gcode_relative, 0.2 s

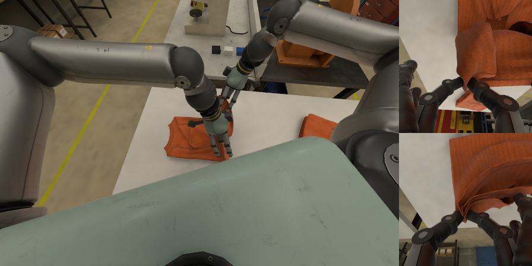R 489 -247 274, 13 30 -94, -92 39 -1, 1, tips 0 -11 145, 23 77 145, 0 8 147, -23 77 145. L 299 -176 275, -15 -37 -92, 92 -39 1, 1, tips 0 11 145, 23 -78 145, 0 -8 147, -23 -77 145. Base. Camera 115 -22 740, 42 -13 -90, -29 -96 0

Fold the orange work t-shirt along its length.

T1 G91 G1 X6.1 Y15.3 Z-14.3 A-1.2 B0.5 C0.1 S0.0
T2 G91 G1 X6.5 Y15.4 Z-13.7 A-1.2 B0.4 C-0.2 S0.0
